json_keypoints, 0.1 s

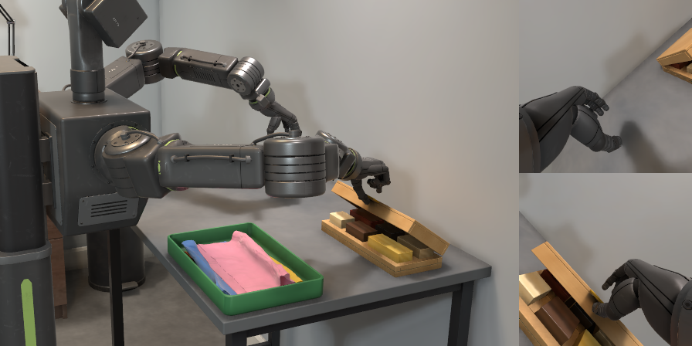R 588 -210 924, 41 9 -91, 89 19 42, 15, tips 13 19 105, 13 59 105, 6 36 62, -8 34 55, -18 33 50. L 562 121 953, 0 0 -100, -100 5 0, 47, tips 13 -10 104, 18 -69 105, 3 -69 105, -11 -69 102, -24 -71 92. Base. Camera -332 -1399 1412, 46 84 -29, 88 -47 2
{"right": {"points": [538.2, -220.8, 1032.9, 572.2, -213.6, 916.6, 603.6, -206.9, 931.6], "thumb": [12.8, 19.5, 104.6], "index": [12.7, 58.7, 105.2], "middle": [5.5, 36.3, 62.0], "ring": [-8.3, 33.7, 55.4], "little": [-17.5, 32.6, 50.0]}, "left": {"points": [561.9, 121.4, 1072.6, 528.2, 122.7, 952.7, 595.2, 119.6, 952.6], "thumb": [12.9, -9.6, 104.3], "index": [17.8, -69.5, 105.3], "middle": [3.3, -69.0, 105.2], "ring": [-10.9, -69.5, 102.5], "little": [-23.6, -70.9, 91.9]}, "base": [0.0, 0.0, 0.000]}

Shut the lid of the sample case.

{"right": {"points": [528.5, -222.4, 1024.1, 563.4, -213.8, 907.5, 601.0, -204.4, 927.7], "thumb": [12.8, 13.5, 104.5], "index": [12.6, 64.2, 105.2], "middle": [5.5, 36.2, 62.0], "ring": [-8.4, 33.8, 55.5], "little": [-17.3, 32.5, 50.0]}, "left": {"points": [561.8, 121.2, 1072.7, 528.1, 122.6, 952.8, 595.1, 119.5, 952.7], "thumb": [12.7, -9.2, 104.5], "index": [18.1, -69.4, 105.1], "middle": [3.3, -69.0, 104.6], "ring": [-10.9, -69.6, 102.5], "little": [-23.5, -70.9, 91.9]}, "base": [-0.1, -0.1, 0.000]}
